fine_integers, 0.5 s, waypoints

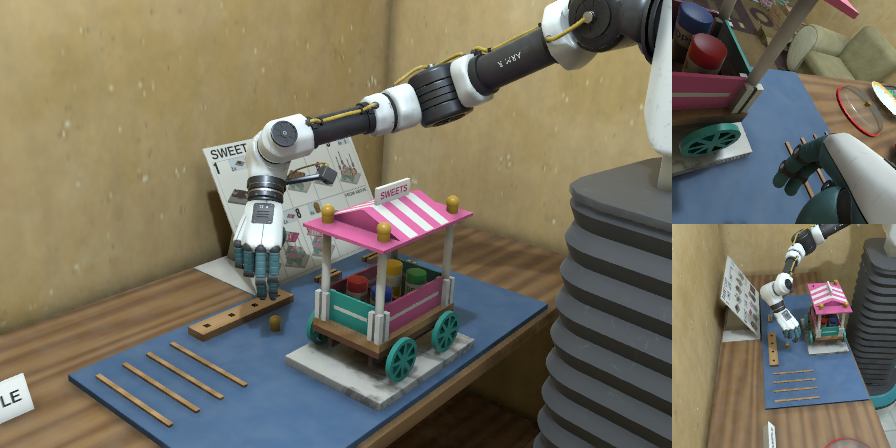R 360 -520 107, 0 0 -100, 66 75 0, 36, tips 15 21 124, 24 72 125, 7 73 125, -10 40 66, -21 39 60. Base. Camera 978 381 617, -60 -72 -34, -77 63 3
35953,-52029,10741,-11173,-29360,31,3607,1466,2118,12404,2350,7187,12489,679,7262,12523,-970,4041,6562,-2121,3898,5954,0,0,0

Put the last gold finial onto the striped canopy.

33670,-53748,7236,-13302,-28518,-9,3629,1477,2097,12405,2348,7193,12487,677,7268,12519,-974,4056,6565,-2070,3935,5973,7,0,2
